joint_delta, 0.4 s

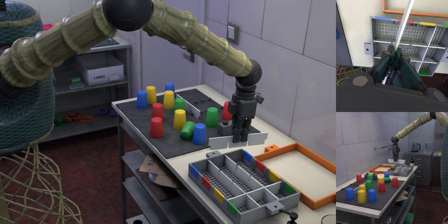R joints 132 38 21 91 -51 -59 19, 791 -418 167, -4 -1 -100, 2 -100 1, 3. Torso joints 688. Base. Camera 227 -1512 841, 25 87 -44, 96 -27 1

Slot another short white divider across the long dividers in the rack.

R488557488482464494363497 B500500500
